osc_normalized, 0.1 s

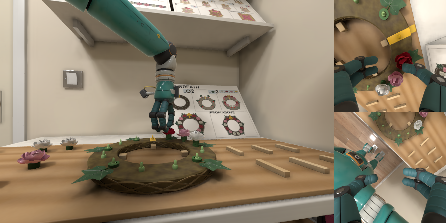R 299 -143 1169, -1 1 -100, 70 -71 -1, 49, tips 0 -33 130, 12 32 131, -12 32 131. L 566 -74 924, 2 -2 -100, 88 -47 3, 47, tips 0 31 127, 12 -32 131, -12 -32 131. Base. Head -9 0. Camera 183 -15 981, 99 -16 0, -16 -99 0

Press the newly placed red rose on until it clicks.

[0.000, 0.000, 0.000, 0.000, 0.000, 0.000, 0.22, 0.000, 0.000, 0.000, 0.000, 0.000, 0.000, 0.000, 0.000, 0.000, 0.000, 0.000, 0.011, 0.000, 0.000, 0.000, 0.20, 0.000, 0.006, 0.006, 0.000, 0.000, 0.000, 0.000, 0.000, 0.000, 0.000, 0.000, 0.000, 0.000, 0.000]
